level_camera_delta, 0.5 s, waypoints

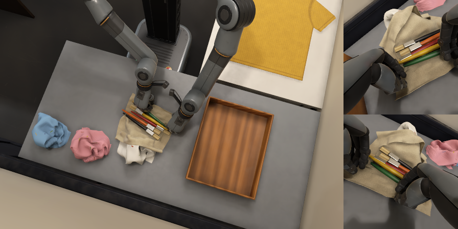R -99 1139 281, 24 97 4, -53 17 -83, 4, tips 17 36 124, 24 58 125, 6 56 124, -13 57 120. L 3 1143 205, -7 97 23, 47 -17 87, 4, tips 17 -37 124, 24 -57 125, 6 -57 125, -13 -57 121. Base. Camera 1165, 0 98 20, 100 0 0

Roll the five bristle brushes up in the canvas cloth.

R499504499500500500501t500500500i500500500m500502501r500500500 L500503500500500500499t500500500i500501500m500500500r500500500
